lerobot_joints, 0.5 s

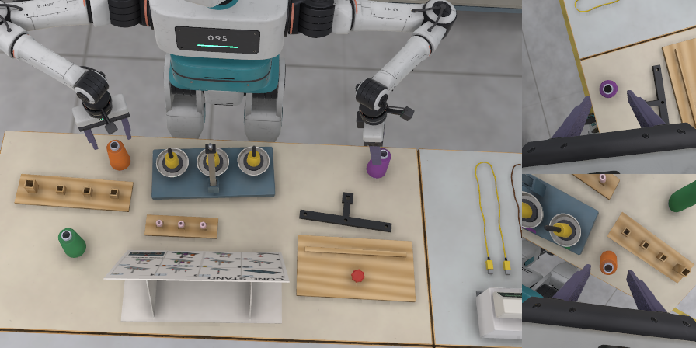R joints 110 76 -109 138 -87 87 -141, 301 -282 150, 0 0 -100, 39 -92 0, 80. L joints 114 98 -113 137 -104 101 -58, 281 440 147, 3 26 -97, 99 -12 0, 80. Torso joints 355. Base. Camera 1084 93 1677, -42 2 -91, -4 100 4
{"right_j1.pos": 109.5, "right_j2.pos": 75.6, "right_j3.pos": -108.7, "right_j4.pos": 138.3, "right_j5.pos": -86.6, "right_j6.pos": 86.7, "right_j7.pos": -141.2, "right_grip.pos": 63, "left_j1.pos": 114.1, "left_j2.pos": 98.0, "left_j3.pos": -113.2, "left_j4.pos": 137.2, "left_j5.pos": -104.4, "left_j6.pos": 101.0, "left_j7.pos": -58.5, "left_grip.pos": 62, "t1.pos": 355.1, "forward.pos": 0.0, "left.pos": 0.0, "turn_left.pos": 0.0}

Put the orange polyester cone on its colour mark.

{"right_j1.pos": 106.2, "right_j2.pos": 74.6, "right_j3.pos": -115.8, "right_j4.pos": 138.1, "right_j5.pos": -94.6, "right_j6.pos": 80.2, "right_j7.pos": -140.0, "right_grip.pos": 63, "left_j1.pos": 118.3, "left_j2.pos": 98.1, "left_j3.pos": -117.1, "left_j4.pos": 137.3, "left_j5.pos": -104.7, "left_j6.pos": 101.6, "left_j7.pos": -58.5, "left_grip.pos": 62, "t1.pos": 355.1, "forward.pos": -0.1, "left.pos": 0.0, "turn_left.pos": 0.0}
